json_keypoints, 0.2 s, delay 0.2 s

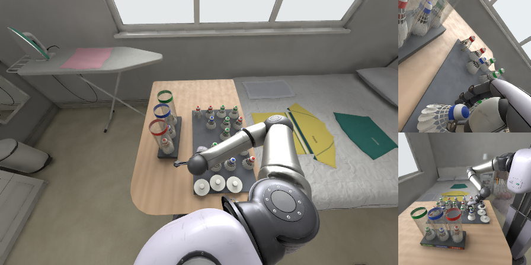R 346 -119 110, 0 1 -100, 82 -58 0, 21, tips 12 20 105, 20 53 106, 5 54 105, -9 34 55. Base. Head -21 57. Camera 116 -26 734, 50 -19 -84, -36 -93 0
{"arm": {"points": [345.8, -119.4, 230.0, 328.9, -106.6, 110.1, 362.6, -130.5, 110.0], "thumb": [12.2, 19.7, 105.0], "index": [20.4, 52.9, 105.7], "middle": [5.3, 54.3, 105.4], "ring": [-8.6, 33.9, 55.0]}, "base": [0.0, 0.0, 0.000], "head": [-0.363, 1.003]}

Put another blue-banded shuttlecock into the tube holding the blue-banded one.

{"arm": {"points": [396.6, -117.4, 328.6, 383.8, -112.3, 208.7, 408.4, -121.3, 208.6], "thumb": [13.2, 23.7, 104.4], "index": [20.1, 51.1, 105.1], "middle": [5.2, 53.4, 104.8], "ring": [-8.6, 33.9, 53.9]}, "base": [-0.3, -0.2, 0.000]}
